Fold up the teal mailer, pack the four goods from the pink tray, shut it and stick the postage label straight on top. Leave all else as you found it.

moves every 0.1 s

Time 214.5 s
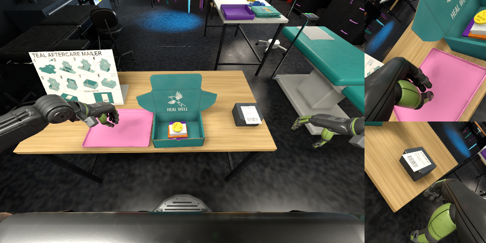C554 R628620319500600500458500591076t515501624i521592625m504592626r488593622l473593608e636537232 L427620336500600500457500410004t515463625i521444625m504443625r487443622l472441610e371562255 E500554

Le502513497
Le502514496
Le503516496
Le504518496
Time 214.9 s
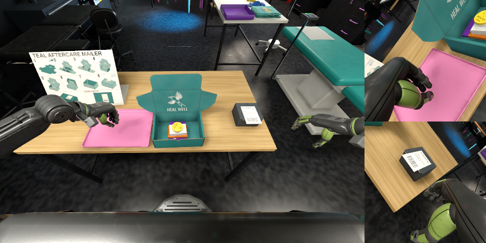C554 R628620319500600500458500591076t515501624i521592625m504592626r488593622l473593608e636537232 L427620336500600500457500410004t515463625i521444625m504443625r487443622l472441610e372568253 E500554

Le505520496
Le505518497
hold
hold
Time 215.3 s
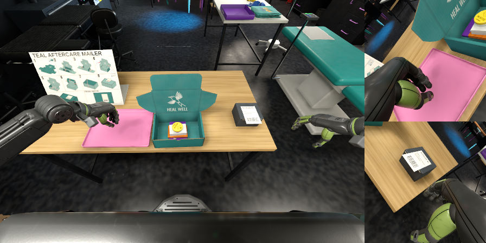C554 R628620319500600500458500591076t515501624i521592625m504592626r488593622l473593608e636537232 L427620336500600500457500410004t515463625i521444625m504443625r487443622l472441610e374575252 E500554

L499499499
hold
hold
R479500508500494500500t500510500i500491500m500491500r500491500l500490501 L522500501505502497500
R458500516500488500500t500512500i500488500m500488500r500489500l500488501 L544500503509504494500
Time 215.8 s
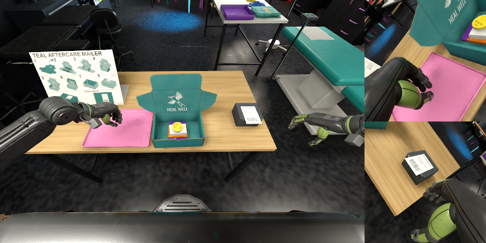C554 R622620322500600500453500588065t515507624i521586626m504587626r488588622l473586609e636539234 L434621337502600505455505411004t515463625i521444625m504443625r487443622l472441610e375576253 E500554

R449501521500485500500t500512500i500488500m500488500r500489500l499495500 L553501504511504493500
R450501521500485500500t501504500i500498500m500499500r500494500l499498500 L553501505511504493500
R450501521500486500500t501519498i499491499m500495499r500495500l500498500 L554501504511505493500
R450500520501486500500t500501500i500498500m500498500l500497500 L553500503511505493500
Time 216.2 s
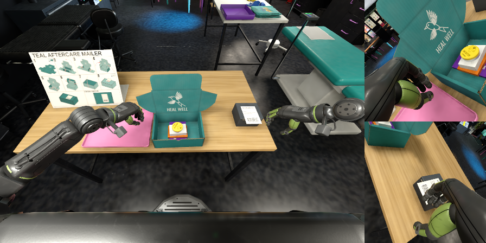C555 R600621331500600500435500576040t515522624i521576625m504579625r488579622l473581609e636552243 L457621340513597520451524416004t515463625i521444625m504443625r487443622l472441610e384591257 E500554

R450500520501486500500t501514498i500489499m500492499 L552500503511505493500
R450500520500486500500t500494500i500502500m500499500 L552500503512505493500
R450501520500485500500 L552501503512504493500
R450501520501485500500t499492501 L551503503511504493500
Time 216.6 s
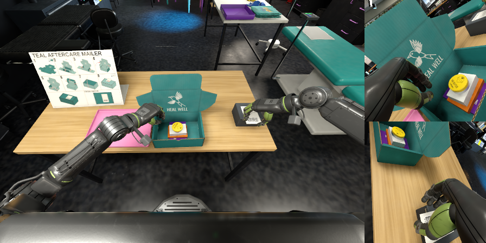C555 R581622339500600500421500562041t515520624i521575625m504576625r488578622l472580609e631567258 L478622342523592533449540424004t515463625i521444625m504443625r487443622l472441610e398606260 E500554

R451500521501486501500e478523540 L548508504510504494500
R454499523501486502500 L542514503509504494500
R463497530503487506500 L525524501506503496500
R473496535505489511500 L508531499
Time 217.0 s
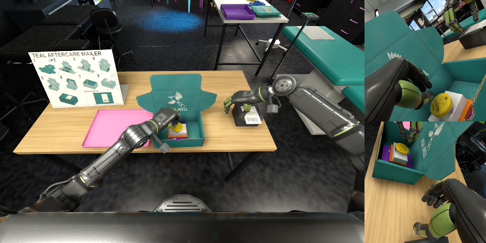C555 R562622350495600501410495544045t515517624i521577625m504577625r488578622l472580609e620577275 L495628343532585542448553432004t515463625i521444625m504443625r487443622l472441610e411615259 E500554

R485494537506491514500 L500527499
R493493536507492515500 L499518499
R495494532507494516500 L499509499
R491496525507496517500
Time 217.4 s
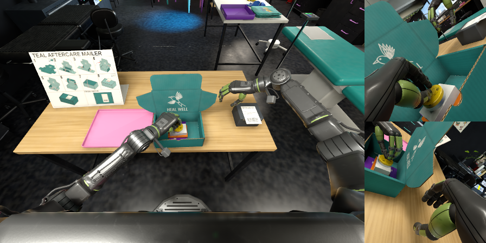C555 R557619368470595510410468530045t515517624i521577625m504577625r488578622l472580609e610582285 L496636344533584542449554433000t515458623i521444625m504443625r487443622l472441610e413617256 E500554

R485498514506497517500 Lt500506501
R480499505506499517500 Lt500507502
R476499499506500518500 Lt500509502
R477499496506500516500 Lt500510503
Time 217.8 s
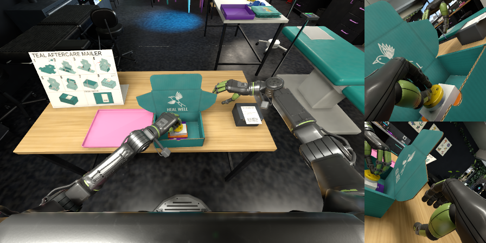C555 R547619370446582517421443525045t515517624i521577625m504577625r488578622l472580609e603590287 L496636343533584542449554433000t515458623i521444625m504443625r487443622l472441610e413617256 E500554

R485500496503500510500 Lt500510503
R494499498501500504500 Lt500511503
Lt500512503
hold
Lt499513503
Lt499514503
R500500499 Lt499514503
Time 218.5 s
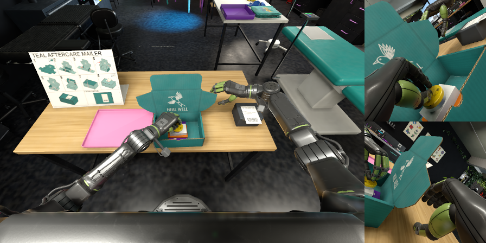C555 R544618370441579518425438524045t515517624i521577625m504577625r488578622l472580609e601593285 L496636344533584543449554433001t515460623i521444625m504443625r487443622l472441610e413617256 E500554

Lt499515503
R500499499
Lt499516503
hold
Lt500516504
R500498491500500499500 Lt500516504
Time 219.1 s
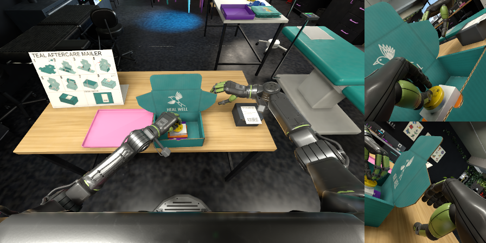C555 R545619370441579518425438524045t515517624i521577625m504577625r488578622l472580609e601593285 L496636344533584543449554433003t515461624i521444625m504443625r487443622l472441610e413617256 E500554

R500497476499500497500e520499480 Lt500517503
R497496465498501493500
R493495461497500489500
R486495465496501486500 Lt499517503
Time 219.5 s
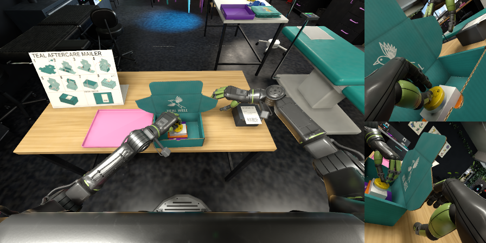C555 R544618357449585516419447526045t515517624i520577625m504577625r488578622l472580609e611592276 L496636344533584543449554433004t515462624i521444625m504443625r487443622l472441610e412617256 E500554

R478495471495504486500
R473495478495508487500i501501501 L497506499
R473495484495512490500i502503501
R475495489497515493500i502504501
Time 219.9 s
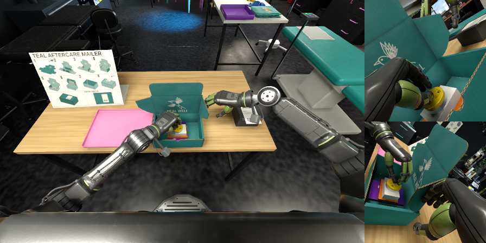C554 R535617348468594514415465539044t515517624i520575626m504577625r488578622l472580609e616585274 L496635344533584543449554433005t516463624i521444625m504443625r487443622l472441610e412617256 E500554

R477496492499516496500
R478496494499517498500i501504500m500501500
R478497494500517499500e492508505
R476498496501517500500i500500499m501503500
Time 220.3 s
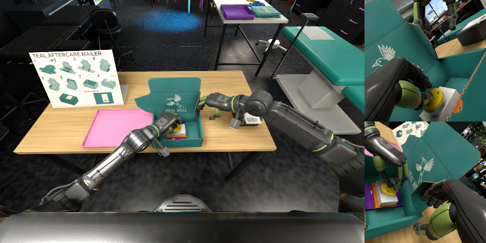C554 R527616345476595519426469560046t515517624i522579626m503575625r488578622l472580609e615586275 L496635344533584543449554433006t514464625i521444625m504443625r487443622l472441610e412617257 E500554

R475498499502517501500i499498500m501503500
R475498502502518501500 Lt501514503
R474499504503518501500
R474500508503518502500
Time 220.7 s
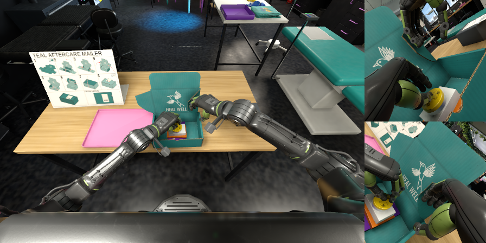C554 R517615345480594527444466576045t515517624i521577626m504576625r488578622l472580609e605597277 L496635344533584543449554433005t514464625i521444625m504443625r487443622l472441610e412617257 E500554

R475500511503517502500m501503501 Lt502514502
R479500514502514501500
R484500517501511500500 Lt502514502
R491500515501508499500m500502500 Lt502513502
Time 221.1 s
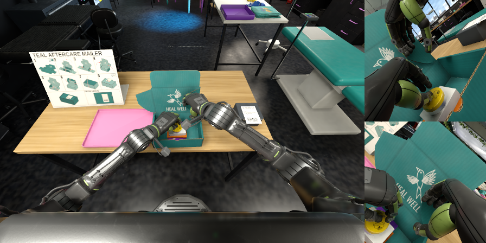C554 R509616351484593534462463585046t515517624i521577626m505577626r488578622l472580609e590606281 L496635344533584543449554433005t515463625i521444625m504443625r487443622l472441610e413617257 E500554

hold
R499499502m499502500
R500499500500500500500
hold
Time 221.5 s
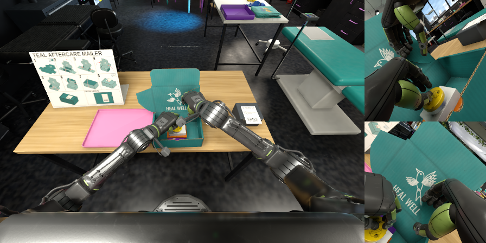C554 R508616353486593535465462586046t515517624i521577626m504577625r488578622l472580609e588606282 L496635344533584543449554433005t515463624i521444625m504443625r487443622l472441610e413617257 E500554

hold
R514499483499495500500 Lt501512502
R529498466499490499500
R540497464496489498500e554478476
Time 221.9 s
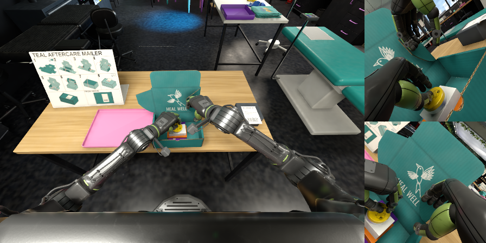C554 R516615344484593532457464583046t515517624i521577626m504579625r488578622l472580609e597605277 L496635344533584543449554433005t516463624i521444625m504443625r487443622l472441610e413617256 E500554

R544495469494491497500e553468480
R546494474493492496500m500499500 Lt501512503
R542494476492492496500 L499502498t501519502i500493500m500493500r500493500l500493500
R526495485494495497500 L496484497498500501500t502534501i500481500m500486500r500481500l500486500
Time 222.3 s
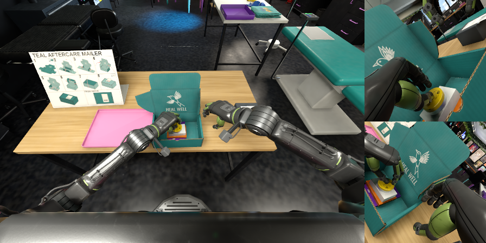C554 R534613333486597521446475580046t515517624i521577626m504578625r488578622l472580609e617590268 L496634344533585542448553433014t515468624i521440625m504439625r487439622l472436610e412617256 E500554

R509498493m500499500 L490466496497501503500t502538499i500481500m500481500l500487500
R500499498 L473468492494503506500t501523498r500487499l501488500
L457482486490504509500t499496499l500492499
L449491483487505511500t500487500r500498500
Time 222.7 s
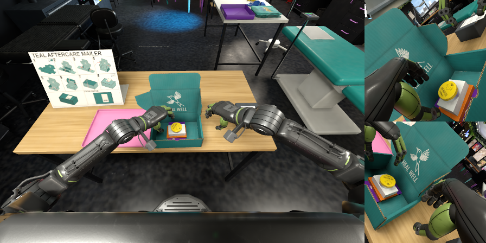C555 R535613332486597520445476580046t515517624i521577626m504577625r488578622l472580609e620587266 L483624339525592531441540430055t516493624i521423625m504423625r487422621l473422609e400607261 E500554

R496500499501500500500t500506500i500493500m500494500r500494500l500494500 L448494484486506511500t500487500
R481504504504498503500t500512500i500487500m500488500r500488500l500488500 L448496486487506512500t499493500l500499500
R464509509507496506500t500512500i500486500m500488500r500487500l500488500 L448497489488507512500
R455511512509495507500t500511500i500486500m500487500r500487500l500488500 L447498498489509511500
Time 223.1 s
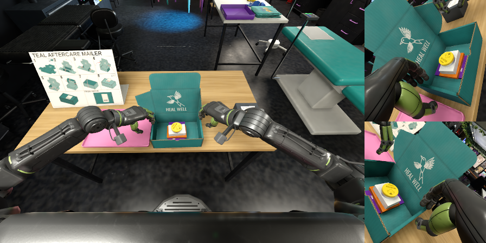C554 R524616335480595526444467576021t515528625i521563626m504565626r488565622l472568609e615593268 L460623334510599512429516431046t515484624i521423625m504423625r487422622l472420609e383587261 E500554

R453511512509495507500t500510500i500493500m500494500r500494499 L447499507491511509500
R453511512509495507500t500503500i500495499m500494500r500494499l500495500 L449499517494512506500
R455512512509495507500t500504500r500497500l500496500 L453498525496513504500
R461519510508496506500t501505498i500496499m500497499 L462496533500514499500
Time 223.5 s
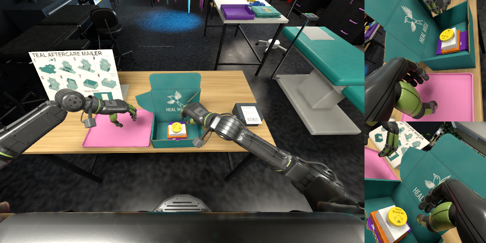C555 R504621341468588536443452567007t515535625i521556625m504558626r488557621l472560609e600605272 L438623342504600502417505445046t515484624i521423625m504423625r487422622l472420609e379577263 E500554

R470526507507497505500t501512496i500494498m500497498 L473495539503514493500
R484529503504498503500t500501500i500501500m500499500 L485494540506511489500
R496528500 L495493539508508486500
R502523499 L503494533509506485500
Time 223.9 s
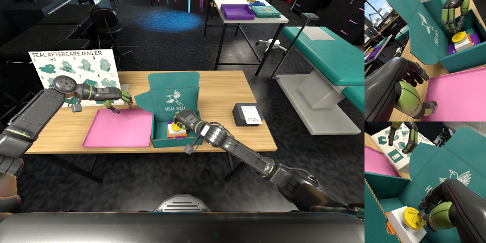C555 R497633343465585539443448563003t515538624i521556625m504556625r488557622l472559609e592612268 L433621359524597509412525459046t515484624i521423625m504423625r487422622l472420609e387583273 E500554

R502516499 L508495527509504484500
R501507499 L513496516508503484500
R501504499500500500500t500496501 L519498507508502484500
Rt500494502 L523500501507500483500
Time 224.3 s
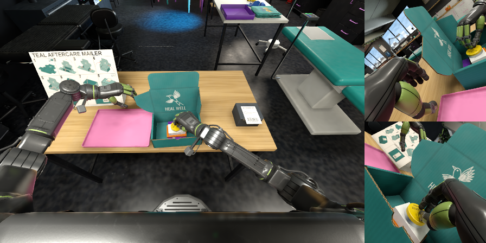C555 R497635343464584540443447562000t515542623i521557625m504556625r488557622l472559609e591613267 L439619366544588518419548467046t515484624i521423625m504423625r487422622l472420609e395590279 E500554

Rt500493502 L524500499507499484500
Rt500491503 L516499499504499490500
Rt500490503
Rt500489503
Rt499488503
Rt499488503
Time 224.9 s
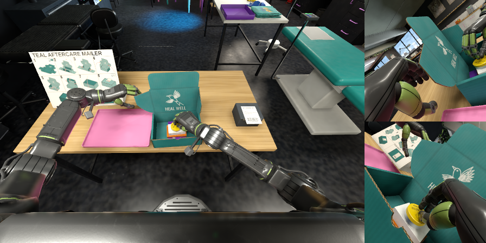C555 R497635343464584540443446562000t515541623i521557625m504556625r488557622l472559609e592613267 L446619366557579523428562469046t515484624i521423625m504423625r487422622l472420609e398595277 E500554

Rt499487503
Rt499486503 L502499499
Rt500485504 L503499499501501500500
hold
Rt500485503 L501498499500500500500
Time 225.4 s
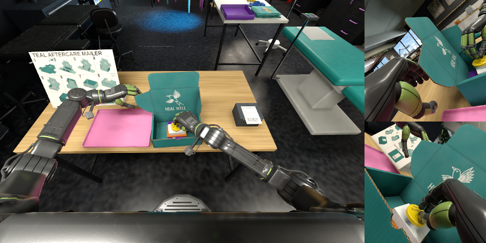C555 R497635343464584540443446562002t515540624i521557625m504556625r488557622l472559609e592613267 L447619366557579524427562470046t515484624i521423625m504423625r487422622l472420609e399596277 E500554

Rt500484503 L501498499
hold
Rt499483503 L499499491500499501500
L495498476499496502500
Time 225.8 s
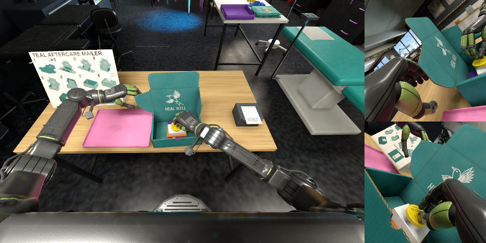C555 R497635343464584540443446562002t515539624i521557625m504556625r488557622l472559609e591613267 L446619365557579524427561470046t515484624i521423625m504423625r487422622l472420609e398596275 E500554

Rt499483503 L497496465498496505500
Rt499482503 L506495461496498510500
L517495465494498513500
L526495471493497514500
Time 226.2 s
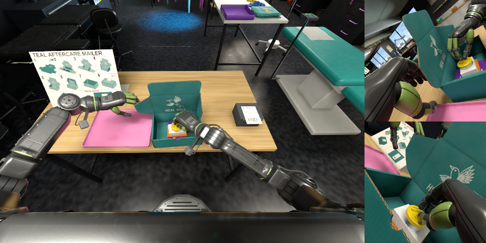C554 R497635343464584540443446562004t515538624i521557625m504556625r488557622l472559609e592613267 L447618352547586522423552464045t515484624i520424625m504423625r487422622l472420609e387591262 E500554

Rt500483503 L529495479493494512500
L528495486494489510500i501497500
L526495491495485507500
Rt499482503 L524496494497484504500i501496500
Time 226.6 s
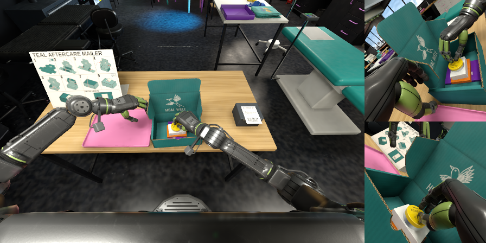C554 R497635344463584540443446562004t515538624i521557625m504556625r488557622l472559609e592613267 L458617344527595518422533447045t515484624i521425625m504423625r487422622l472420609e383585263 E500554

L522497495498483502500
L522497496500482500500i501497500
L523497498501482499500i500501500e515520504
L523498501501482499500
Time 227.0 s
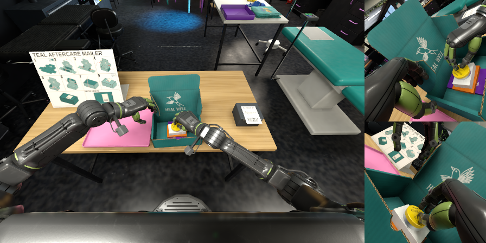C554 R497634344463584540443446562004t515537624i521557625m504556625r488557622l472559609e592613267 L466616342521595523436531430046t515484624i522421625m503424625r487422622l472420609e387590264 E500554

L524499504501482500500
L526500506502482499500m501498500
L526500510503483499500
Rt499482503 L524500513503484499500
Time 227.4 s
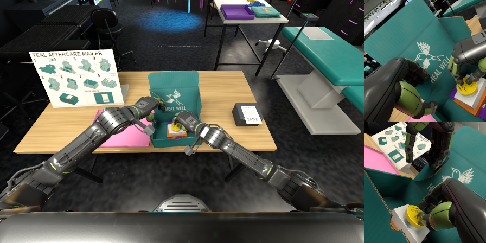C554 R497634344463584540443446562004t515537624i521557625m504556625r488557622l472559609e592613267 L477616345515593532460535416045t515484624i521423625m504424625r487422622l472420609e401604268 E500554

L519500516502485499500
L514501518501488500500
L508501515500492501500m500497500
L503500508
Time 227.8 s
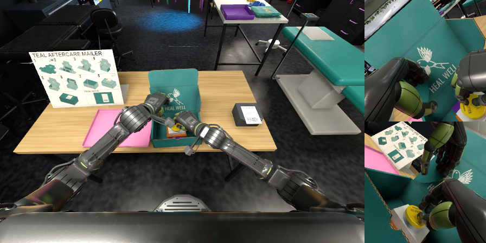C554 R497634344463584540443446562004t515537624i521557625m504556625r488557622l472559609e591613267 L482616352510593536476538411046t515484624i521423625m504423625r487422622l472420609e414611273 E500554

Rt499482502
hold
Lm500498501
Rt498482503 L501499499
L499499496500501500500
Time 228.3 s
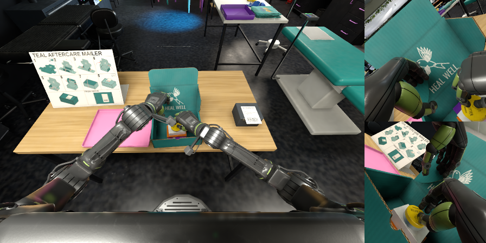C554 R497635344463584540443446562005t516537624i521557625m504556625r488557622l472559609e591613267 L482616353510593536476537410046t515484624i521423625m504422625r487422622l472420609e415611273 E500554

Rt498483503 L489499480500505500500m500499500
L477499463499510500500
L466497459496511502500
L459496464493509503500t500506500i500494500m500493500r500494500l500494500
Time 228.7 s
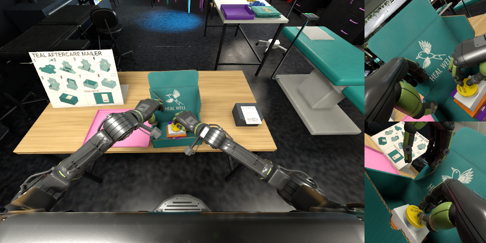C554 R497635344463584540443446562005t515537624i521557625m504556625r488557622l472559609e591613267 L474615341512594533465535413047t515484624i521423625m504422626r487422622l472420609e400606264 E500554

Rt498484503 L457496470491510504500t500515500i500485500m500485500r500485500l500488499
R503503499 L457497474490512505500m500488500
R501485500499498499500 L462499483491514506500
R499464500499496498500t499477502i500507500m500508500r500508500l500508500 L467502492491516506500
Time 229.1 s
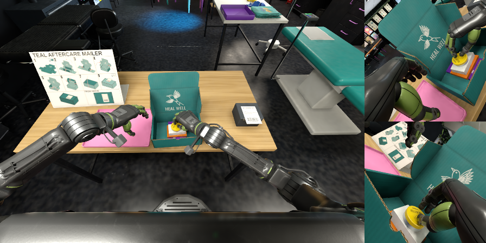C554 R497633344464585539442447562013t514529626i521557625m504556625r488557622l472559609e592612269 L456615330510598519449521417075t515498624i521408625m504408626r487408622l472408608e380585254 E500554

R504451495498496498500t500484500i500513500m500513500r500513500 L471503498492516505500l500499500
R511451488496497497500t501499498r500510500l500509500e520473522 L473504501493516505500t500506500i500495500m500495500r500494500l500495498
R517453483496497496500t501507498r500506500l500507500 L475505506495517503500t500516498i500486498m500483498r500483498l500486493
R522455483496498496500t501506499i500504500m500504500r500504500l500507500 L476506513497518500500t500517496i500483496m500482497r500482497
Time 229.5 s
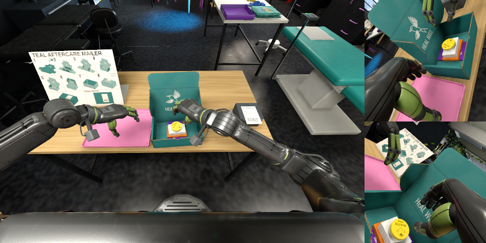C555 R501613339466588534437452561035t514520625i521569625m504569625r488569622l472569609e600601278 L444617330506600507429509431090t515506624i521401625m504401625r487400622l473403606e375574253 E500554

R529460488495498496500t501497500i500508500m500508500r500509500l500510500 L479508523501517496500
R536464494495499496500 L483510531505516492500l500496497
R541468500496499496500t500496500 L487511535506514490500l500497498
R541473502497499496500 L489511537507513489500l499496497
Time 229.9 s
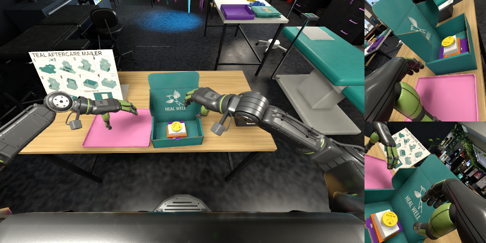C555 R515598336471592527433460563045t515517625i521577625m504577625r488578622l472579609e612587279 L436622342518598508416520450096t515517621i521390621m504389623r487388619l473394601e379581259 E500554

R527483502498500498500 L490511537507513489500
L493510536507513489500
L502509533507512487500
L513507528507510486500
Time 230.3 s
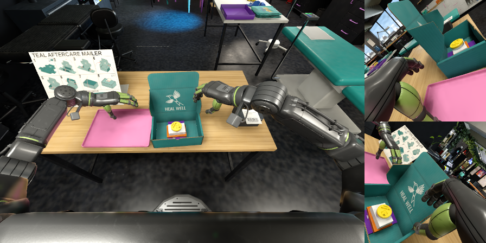C555 R522593337473593526432463563045t515517625i521577625m504577625r488578622l472579609e617581278 L434626358539591512414541469096t515517620i521390621m504389623r487388619l472393600e393590275 E500554

L528504521506507485500
L539502515506505484500
L546501511505504485500
L550500509504504486500
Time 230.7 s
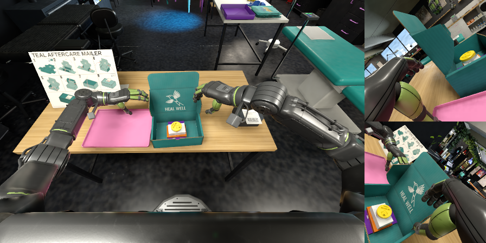C555 R522593337473593526432463563045t515517625i521577625m504577625r488578622l472579609e617581278 L450627366561578514424562481096t515517620i521390621m504389623r487388619l472393600e407596285 E500554

L553500506503504490500e530507516
L554500504502505494500e527504514
L553499502502505497500e527503513
L554498500501506499500
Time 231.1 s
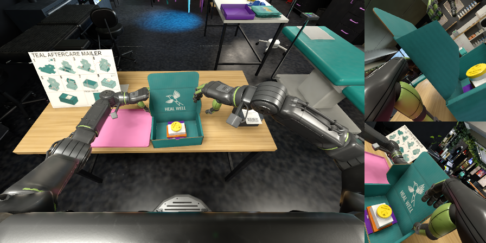C555 R522594337473593526432463563045t515517625i521577625m504577625r488578622l472579609e617581277 L474627368570570512430571489096t515517620i521390621m504389623r487388619l472393600e419598291 E500554

L554498499501506500500
L550499499501506501500
L531499499
L510498499
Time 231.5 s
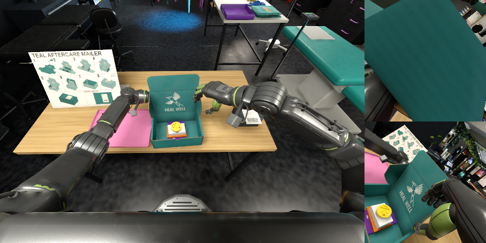C555 R521594336473593526432462563045t515517625i521577625m504577625r488578622l472579609e616581277 L493628368570571507429570495096t515517620i521390621m504389623r487388619l472393600e430598296 E500554

hold
hold
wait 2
L499499499
L498499499
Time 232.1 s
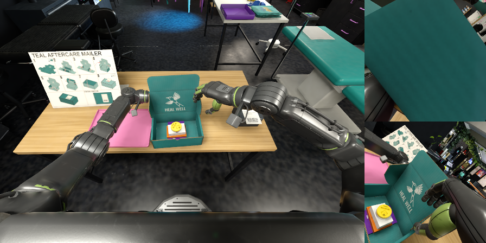C555 R521594337473593526432462563045t515517625i521577625m504577625r488578622l472579609e616581277 L493628368570571507429570495096t515517620i521390621m504389623r487388619l472393600e430598295 E500554

hold
hold
hold
Rt504502500i500504500m500501500
Rt528514498i501520499m500512502r500504500l500501500
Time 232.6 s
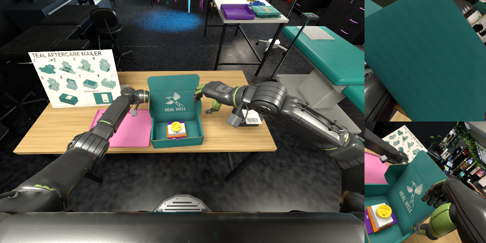C555 R521594337473593526432462563045t515517625i521577625m504577625r488578622l472579609e616581277 L493628368570571507429571495096t515517620i521390621m504389623r487388619l472393600e430598296 E500554

Rt549537486i503541491m500534501r499517500l497508499
Rt547557469i505555476m500556491r496547491l493522493
Rt519565457i504542475m501553482r496551484l490532484
Rt492552463i502519485m501533482r497539480l492530481
